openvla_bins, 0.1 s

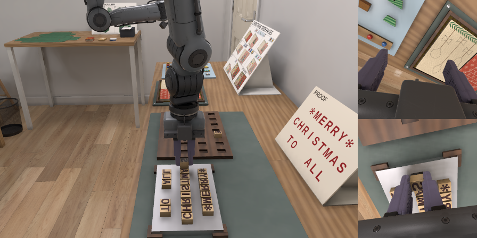R 14 100 744, 1 90 43, 100 -1 0, 21. L 4 -325 1419, 1 90 43, 36 40 -84, 94. Base. Camera 465, -1 -90 -43

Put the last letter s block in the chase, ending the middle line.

128 131 130 128 128 128 35 128 128 128 128 128 128 255 128 128 128
